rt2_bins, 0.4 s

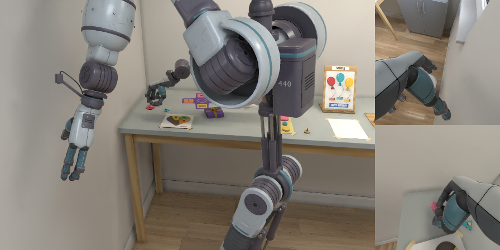R 722 -218 83, 0 42 -91, 100 -1 0, 0, tips 25 45 133, 27 71 136, 9 56 79. L 365 513 272, 58 18 -80, 75 -51 42, 119, tips 21 14 152, 30 -130 154, 6 -130 154. Base. Camera -440 938 788, 56 -69 -45, -79 -62 -2

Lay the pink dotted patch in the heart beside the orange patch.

0 104 123 132 128 129 185 255 128 128 128 128 128 128 128 128 128 128 128 128 128 128 128 0 128 128 128 128 128 128 128 128 128 128 128 128
